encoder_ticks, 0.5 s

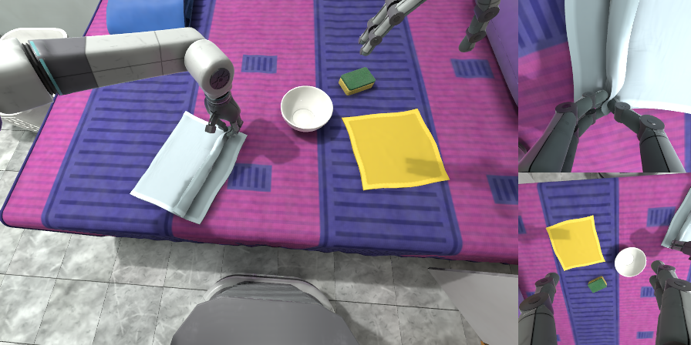R joints 139 49 -91 112 108 -98 -26, 646 -205 350, 0 0 -100, 0 100 0, 126, tips 0 -75 146, 12 74 147, -12 74 147. L joints 114 34 -108 82 -91 69 121, 671 138 31, 0 0 -100, 32 95 0, 0, tips 0 11 146, 12 -3 148, -12 -2 147. Torso joints 26. Camera 332 6 599, 34 6 -94, 6 -100 -4
3629,2606,1013,3324,3277,929,1756,126,0,-75,146,12,74,147,-12,74,147,3344,2429,814,2978,1011,2830,3420,0,0,11,146,12,-3,148,-12,-2,147,26

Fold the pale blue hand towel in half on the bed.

3629,2606,1013,3324,3277,929,1756,126,0,-75,146,12,74,147,-12,74,147,3342,2431,813,2978,1009,2828,3420,0,0,-16,130,12,19,135,-12,19,135,26
